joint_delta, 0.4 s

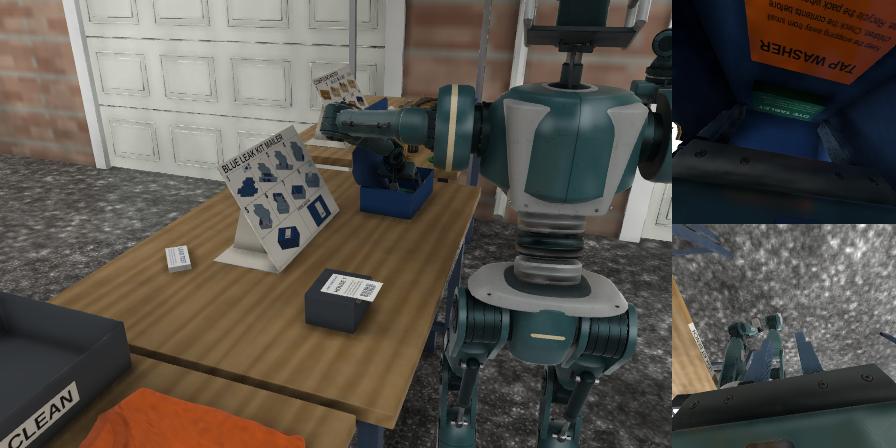R joints 128 68 -98 128 118 -102 62, 311 -258 320, 0 0 -100, 0 -100 0, 33. L joints 79 61 -108 87 62 -25 -146, 588 349 40, 63 -15 -76, 23 97 0, 102. Torso joints 401. Base. Camera -1085 236 666, 89 18 -42, 20 -98 -1

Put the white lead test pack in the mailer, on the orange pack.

R500500500500500500500500 L622564533592600360452500 B500500500
